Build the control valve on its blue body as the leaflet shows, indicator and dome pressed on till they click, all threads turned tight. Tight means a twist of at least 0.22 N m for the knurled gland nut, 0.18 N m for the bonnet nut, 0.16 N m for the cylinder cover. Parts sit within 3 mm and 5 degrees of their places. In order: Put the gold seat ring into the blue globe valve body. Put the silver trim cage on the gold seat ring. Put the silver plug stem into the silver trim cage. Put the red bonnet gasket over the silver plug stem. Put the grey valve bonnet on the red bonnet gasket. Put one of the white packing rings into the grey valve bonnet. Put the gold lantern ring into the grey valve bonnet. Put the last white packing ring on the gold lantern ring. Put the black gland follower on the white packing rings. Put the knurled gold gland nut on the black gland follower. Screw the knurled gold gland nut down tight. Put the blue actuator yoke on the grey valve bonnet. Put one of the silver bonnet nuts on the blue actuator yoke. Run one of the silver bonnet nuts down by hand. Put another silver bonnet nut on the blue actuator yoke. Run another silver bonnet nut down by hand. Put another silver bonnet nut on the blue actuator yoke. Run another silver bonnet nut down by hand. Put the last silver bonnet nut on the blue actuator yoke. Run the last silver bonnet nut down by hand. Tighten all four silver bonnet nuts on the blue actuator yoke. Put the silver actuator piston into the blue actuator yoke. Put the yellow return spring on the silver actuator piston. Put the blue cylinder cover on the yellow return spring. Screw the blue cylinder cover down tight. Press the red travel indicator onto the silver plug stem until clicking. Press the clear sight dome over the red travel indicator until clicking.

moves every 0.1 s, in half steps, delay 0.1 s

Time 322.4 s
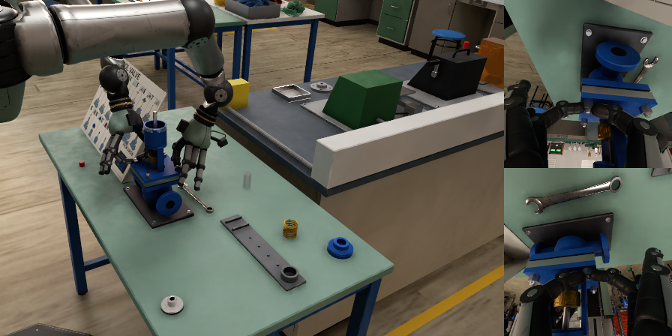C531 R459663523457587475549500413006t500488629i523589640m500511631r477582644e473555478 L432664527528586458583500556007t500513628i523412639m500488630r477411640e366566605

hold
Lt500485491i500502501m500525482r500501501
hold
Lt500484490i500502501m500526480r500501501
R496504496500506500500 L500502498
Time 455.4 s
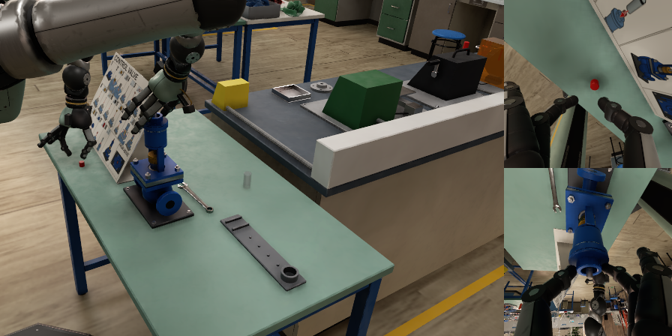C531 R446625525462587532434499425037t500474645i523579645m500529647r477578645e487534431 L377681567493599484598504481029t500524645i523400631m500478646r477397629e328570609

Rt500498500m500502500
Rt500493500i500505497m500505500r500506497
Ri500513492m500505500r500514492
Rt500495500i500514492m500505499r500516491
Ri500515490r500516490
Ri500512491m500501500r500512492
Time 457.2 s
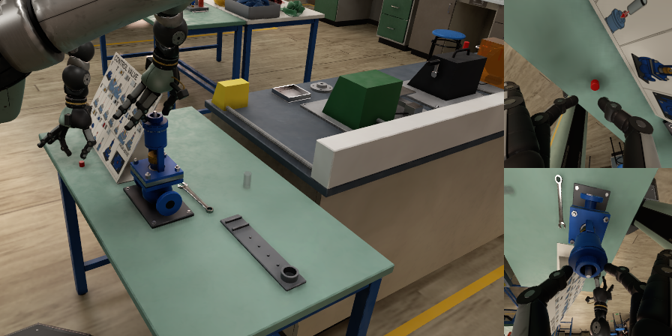C531 R446625525479596518434500425047t500467645i523601631m500532646r477601631e482524445 L377681567493599484598504481029t500524645i523400631m500478646r477397629e328571609

R537498488
R531498518
R494500546e488498549
R449500558
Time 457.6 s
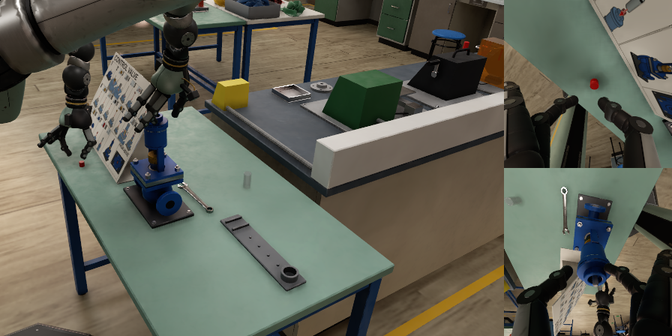C531 R453625524480596517434500425047t500467645i523601631m500532646r477601631e482525443 L378681567493599484598504481029t500524645i523400631m500478646r477397629e328570609

R425496526m500496500
R429498475m500486500
R479500433m500493500
R544498424m500498500e518498425
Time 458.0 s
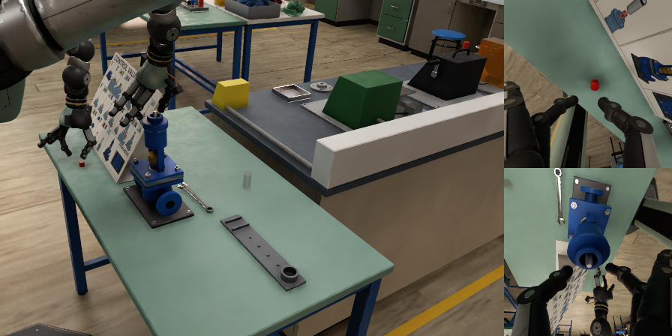C531 R440625528480597516434499425048t500467645i523601631m500533646r477601631e480524450 L377681567493599484598503481029t500524645i523400631m500478646r477397629e328570609

R576502462e510500456
R567504519t500508499e499506514
R517500565t500504500
R456498574
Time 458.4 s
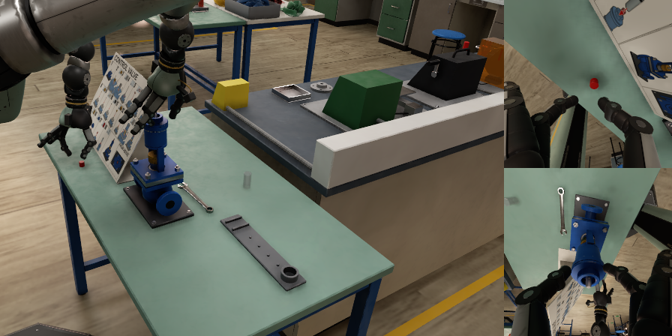C531 R452625522480596518434500425048t500466645i523601631m500531646r477601631e482524442 L378681566493599485598504481029t500524645i523400631m500478646r477397629e328570609

R422496530
R427498476t500499500m500487499
R481500431t500499500
R544498422m500498500e518496423
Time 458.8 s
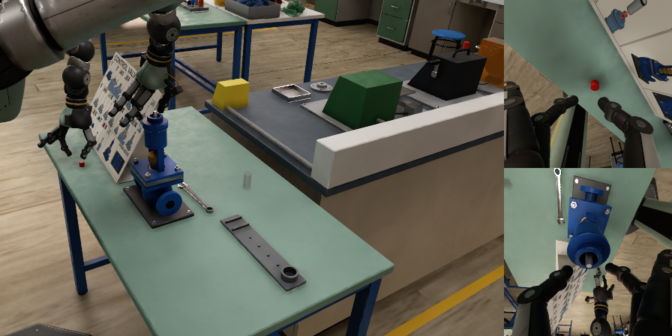C531 R440625528480597516434499425048t500467645i523601631m500533646r477601631e480525450 L377681567493598484598503481029t500524645i523400631m500478646r477397629e328570609

R576502462t500503499e508498456
R567502521t500510499
R515500565t500505499
R457498572t500502500
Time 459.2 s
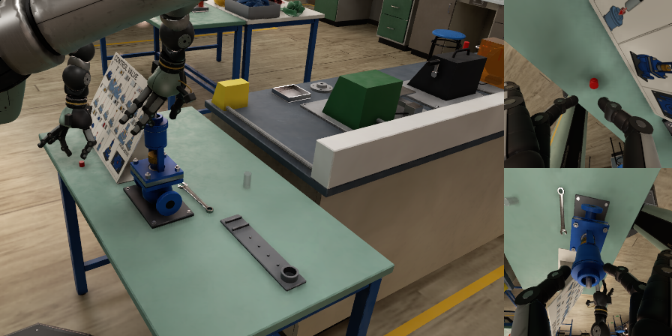C531 R452625522480596518434500425048t500465645i523601631m500531646r477601631e482525442 L378681566493599485598504481029t500524645i523400631m500478646r477397629e328571609

R424496530m500498500
R427498476m500487499e498494500
R479500431
R546498422m500498500
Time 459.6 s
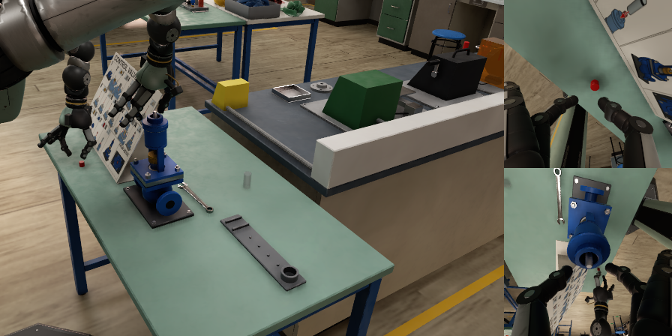C531 R440626528480597516434499424048t500467645i523601630m500533647r477601631e480525450 L377681567493598484598503481029t500524645i523400631m500478646r477397629e328570609

R576502462
R567506519t500508499
R517500565t500504500
R455500572t500501500e478498579
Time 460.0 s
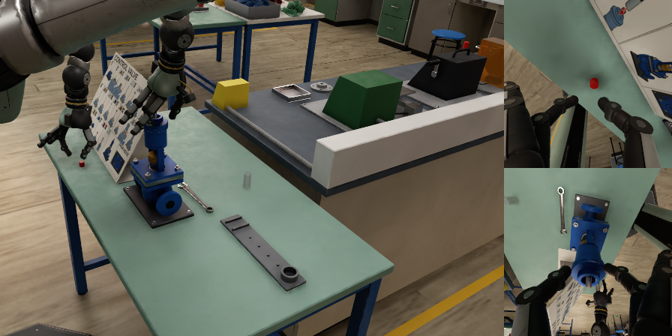C531 R452625522480596518434500425048t500466645i523601630m500531646r477601631e483526442 L378681566493599485598504481029t500524645i523400631m500478646r477397629e328570609

R422498530m500498500
R427496474m500487499
R481498431
R548498424m500498500
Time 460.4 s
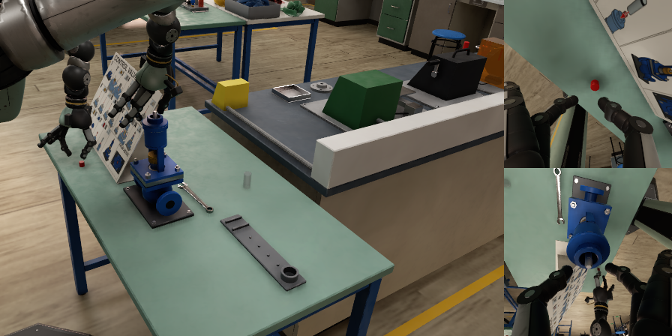C531 R440626528480597516434499425048t500467645i523601630m500533647r477601631e480525450 L377681567493598484598503481029t500524645i523400631m500478646r477397629e328570609

R578502462
R565504521t500509499m500501500e497502516
R515500563t500504499
R457498572t500502500
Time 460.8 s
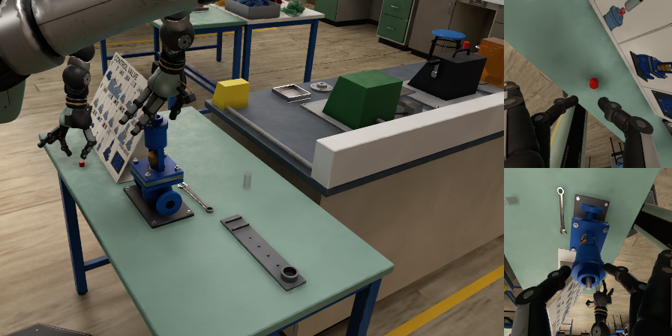C531 R452626522480596518434500425048t500465645i523601630m500531646r477601631e483526442 L378681566493599485598504481029t500524645i523400631m500478646r477397629e328570609

R422498530
R427498474m500487499
R481498431
R548498422m500498500e518496423
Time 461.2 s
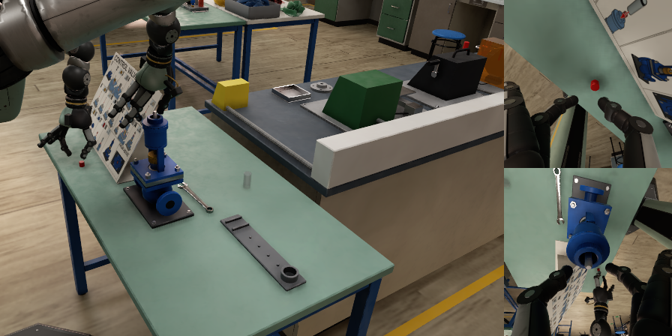C531 R440626528480597516434499424048t500467645i523601630m500533646r477601630e481526450 L377681567493598484598503481029t500524645i523400631m500478646r477397629e328570609

R576502462e508498456
R565504521t500509499e499506514
R515500565t500504499
R457498572t500501500
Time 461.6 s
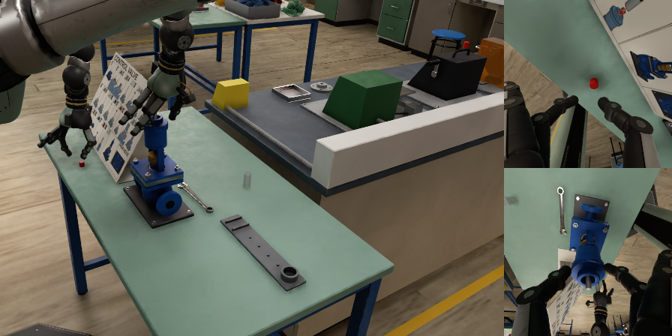C531 R452626522480596518434500425048t500466645i523602630m500531646r477601630e483526442 L378681566493599485598504481029t500524645i523400631m500478646r477397629e328571609

R424498530
R429498475m500487499
R481498431m500494500e512494449
R544498420m500498500e516494423
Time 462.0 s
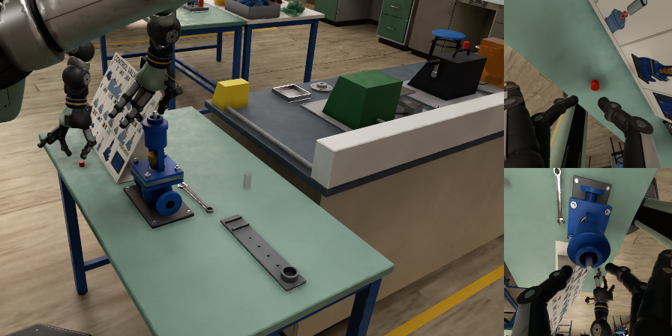C531 R440626528480597516434499425048t500467645i523602630m500533646r477601630e481526450 L377681567493598484598503481029t500524645i523400631m500478646r477397629e328570609

R574502461
R567506521t500508499m500501500
R517500565t500504499
R459500572
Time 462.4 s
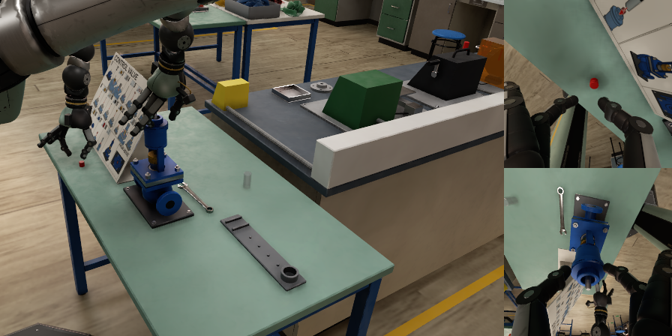C531 R452626522480596518434500425048t500465645i523602630m500531646r477601630e483526442 L378681566493599485598504481029t500524645i523400631m500478646r477397629e328571609

R447496554m500498500
R475496529m500486499
Rm500487499
Rm500491499
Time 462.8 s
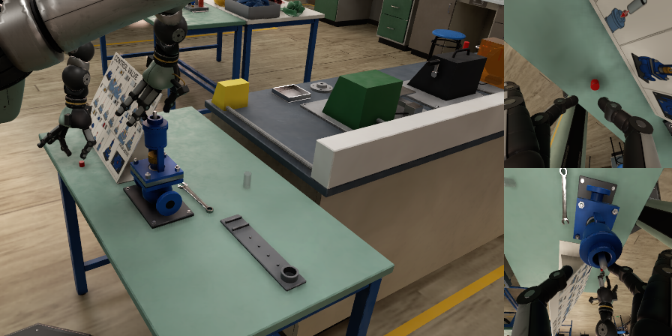C531 R445626533480597516434499424051t500467645i523602630m500536647r477601630e480527453 L377681567493599484598503481029t500524645i523400631m500478646r477397629e328571609

R500500492t500499500m500492499
R479500471m500492499
R457500444m500492499e505490474
R485498427m500498500
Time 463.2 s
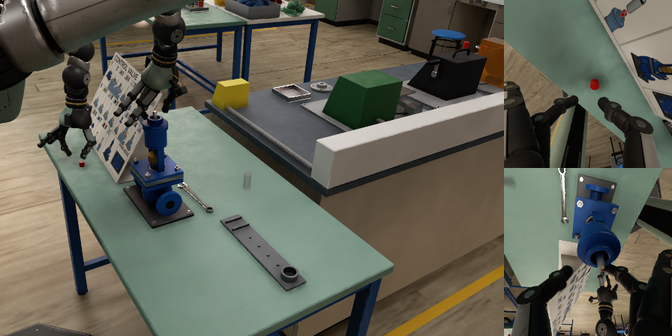C531 R443626531480597517434500425044t500467645i523602630m500529646r477601630e481527452 L377681567493599484598504481029t500524645i523400631m500478646r477397629e328571609

R540498424m500503500
R560502451t500504500m500505501
R544504492t500508500
R511500527
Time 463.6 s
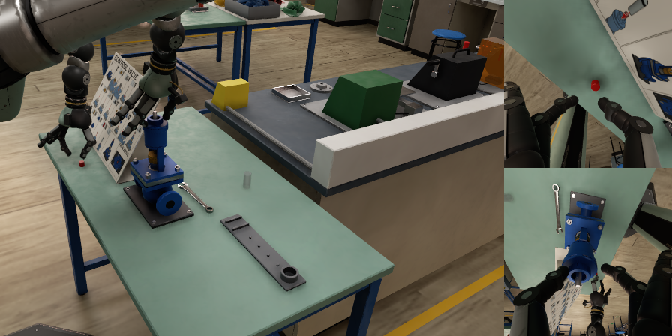C531 R447626519480596518434500425048t500463645i523602630m500528646r477601630e484526439 L377681567493599484598504481029t500524645i523400631m500478646r477397629e328570609

R476500537t500502500
R471498527m500501500
hold
hold
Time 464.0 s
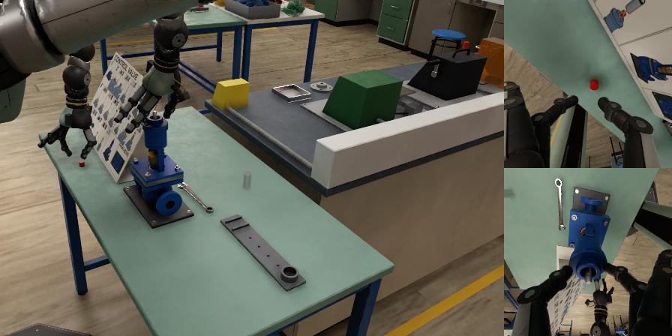C531 R446626525480597517434500425046t500467645i523602630m500531647r477601630e482527445 L377681567493599484598504481029t500524645i523400631m500478646r477397629e328570609

hold
hold
hold
hold
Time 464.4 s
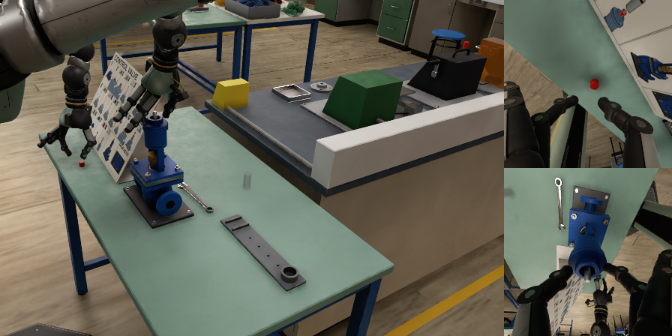C531 R446626525480596517434500425046t500467645i523602630m500531647r477601630e482527445 L377681567493599484598504481029t500524645i523400631m500478646r477397629e328570609

hold
R498498500
hold
hold
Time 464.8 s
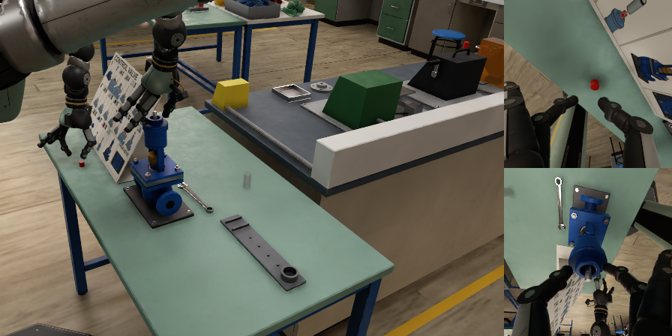C531 R446626525480597517434500425046t500467645i523602630m500531647r477601630e482527446 L377681567493599484598504481029t500524645i523400631m500478646r477397629e328570609

R498500498
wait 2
Rt500502500i500501499m500498500r500501499
Rt500505500m500495500
hold
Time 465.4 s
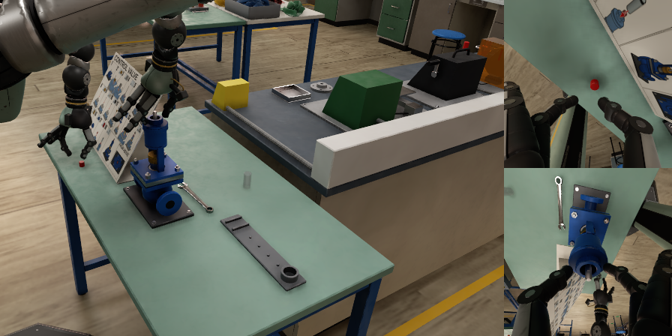C531 R446626525480597517434500425045t500468645i523601630m500531647r477601631e482527446 L377681567493599484598504481029t500524645i523400631m500478646r477397629e328570609

Rt500505500m500495500
Rt500505500m500495500
Rt500505500m500499500
Rt500501500m500499500
Rt500517494i500500499m500474490r500500499
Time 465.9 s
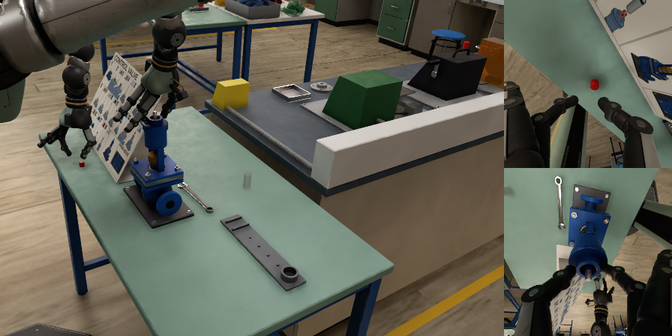C531 R446626525480597517434500425036t500473645i523601631m500527647r477601631e482527446 L377681567493599484598504481029t500524645i523400631m500478646r477397629e328570609

Rt500532485i500497502m500452473r500498502
Rt500542475i500494505m500442455r500495504
Ri500494505m500443457r500494505
Rt500541476i500495503m500443456r500493505
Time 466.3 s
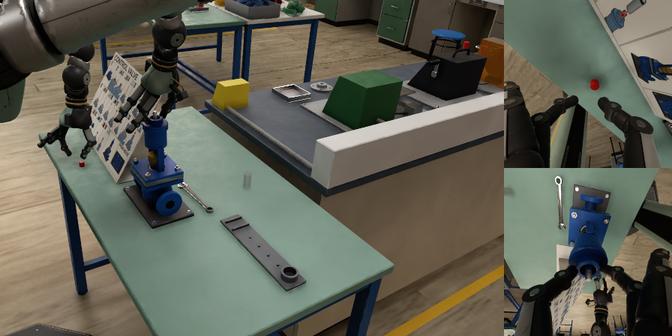C531 R446626525480597517434500425031t500476644i523594636m500524646r477597634e482527446 L377681567493599484598504481029t500524645i523400631m500478646r477397629e328570609

Ri500496503r500494504
Rt500540477
Ri500495503r500495503
R500498496500502500500i500498501r500494504
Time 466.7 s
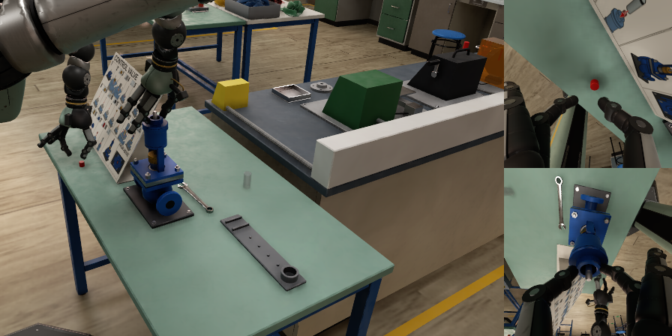C531 R446626526480597517434500425031t500476644i523591639m500525646r477590639e482527446 L377681567493599484598504481029t500524645i523400631m500478646r477397629e328570609

R500498496500514500500
R498498496500526500500i500498501r500496502e500500498
R498498496500534500500i500496502r500499500
R500504494498536502500t500534481m500445459
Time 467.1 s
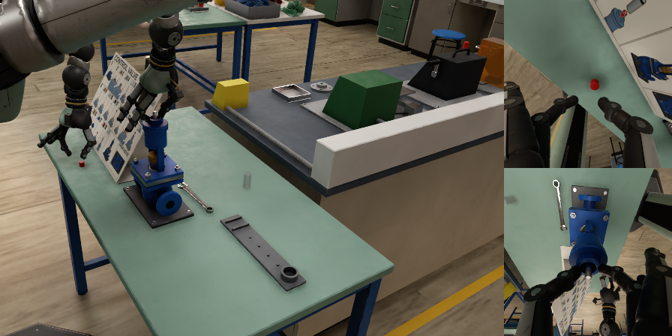C531 R445625525483596520425501434018t500483641i523587641m500519644r477584643e482527445 L377681567493599484598503481029t500524645i523400631m500478646r477397629e328570609

R504508498498538502500t500533480i500496502r500498501
R502508498500538500500i500496502m500449460r500496502
R502508496500538500500
R502508496500536500500
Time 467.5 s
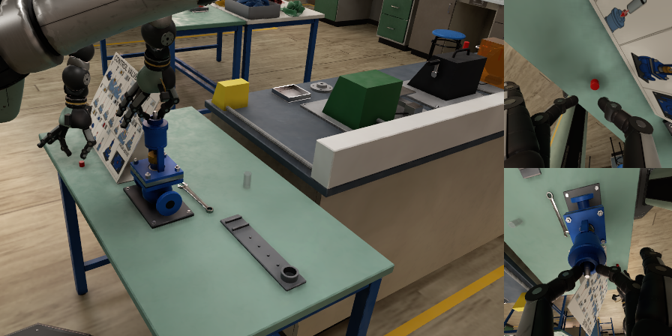C531 R445625525489596524410500457018t500483642i523582643m500519645r477582644e483527444 L377681567493599484598504481029t500524645i523400631m500478646r477397629e328570609

R502508496498536500500i500497501r500498501e495500514
R502508496498538500500e495498516
R502508496500538500500e497502512
R502508496500538500500i500498501r500499500
